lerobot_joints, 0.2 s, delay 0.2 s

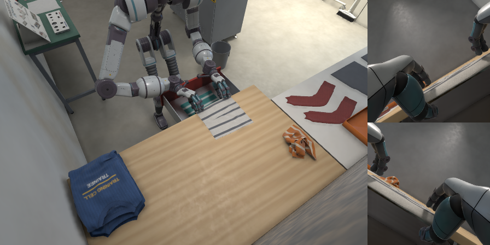R joints 56 41 -94 117 -60 -78 103, 565 -30 800, 78 10 -61, 61 8 79, 56, tips 21 20 153, 30 96 155, 6 96 154. L joints -3 16 -10 120 -67 -12 77, 560 171 803, 79 -8 -61, -60 5 -80, 56, tips 21 -20 153, 30 -96 155, 6 -96 154. Torso joints 490. Base. Camera 1301 -560 1971, -49 28 -83, 50 86 0
{"right_j1.pos": 55.8, "right_j2.pos": 41.4, "right_j3.pos": -94.0, "right_j4.pos": 117.4, "right_j5.pos": -59.6, "right_j6.pos": -78.0, "right_j7.pos": 103.3, "right_grip.pos": 47, "right_thumb_x.pos": 21.2, "right_thumb_y.pos": 19.6, "right_thumb_z.pos": 152.9, "right_index_x.pos": 29.9, "right_index_y.pos": 95.8, "right_index_z.pos": 154.6, "right_middle_x.pos": 5.8, "right_middle_y.pos": 96.1, "right_middle_z.pos": 154.5, "left_j1.pos": -3.4, "left_j2.pos": 16.1, "left_j3.pos": -10.4, "left_j4.pos": 120.3, "left_j5.pos": -67.5, "left_j6.pos": -11.8, "left_j7.pos": 77.4, "left_grip.pos": 47, "left_thumb_x.pos": 21.4, "left_thumb_y.pos": -19.6, "left_thumb_z.pos": 153.1, "left_index_x.pos": 29.6, "left_index_y.pos": -96.1, "left_index_z.pos": 154.7, "left_middle_x.pos": 5.9, "left_middle_y.pos": -96.3, "left_middle_z.pos": 154.4, "t1.pos": 489.6, "forward.pos": 0.0, "left.pos": 0.0, "turn_left.pos": 0.0}

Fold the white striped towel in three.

{"right_j1.pos": 56.4, "right_j2.pos": 40.5, "right_j3.pos": -93.1, "right_j4.pos": 114.5, "right_j5.pos": -60.7, "right_j6.pos": -76.6, "right_j7.pos": 105.2, "right_grip.pos": 47, "right_thumb_x.pos": 21.4, "right_thumb_y.pos": 20.0, "right_thumb_z.pos": 152.9, "right_index_x.pos": 29.9, "right_index_y.pos": 95.6, "right_index_z.pos": 154.5, "right_middle_x.pos": 5.9, "right_middle_y.pos": 96.0, "right_middle_z.pos": 154.4, "left_j1.pos": -1.3, "left_j2.pos": 12.9, "left_j3.pos": -8.4, "left_j4.pos": 117.5, "left_j5.pos": -71.7, "left_j6.pos": -8.1, "left_j7.pos": 80.2, "left_grip.pos": 47, "left_thumb_x.pos": 21.5, "left_thumb_y.pos": -19.5, "left_thumb_z.pos": 153.1, "left_index_x.pos": 29.6, "left_index_y.pos": -96.3, "left_index_z.pos": 154.0, "left_middle_x.pos": 6.0, "left_middle_y.pos": -96.3, "left_middle_z.pos": 154.3, "t1.pos": 489.7, "forward.pos": 0.1, "left.pos": 0.0, "turn_left.pos": 0.0}
